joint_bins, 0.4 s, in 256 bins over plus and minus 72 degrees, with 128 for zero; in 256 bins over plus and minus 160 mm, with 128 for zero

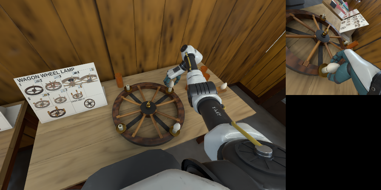R joints 53 29 41 54 -102 -98, 531 -407 913, 3 0 -100, 14 99 0, 37, tips 14 21 125, 24 73 125, 7 72 126, -10 40 66, -22 39 59. Torso joints 407. Base. Camera 69 -31 1503, 58 -21 -78, -34 -94 0

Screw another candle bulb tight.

118 131 145 135 133 145 70 128 132 128 128 125 128 128 123 128 128 128 128 128 128 128 128 128 128 128
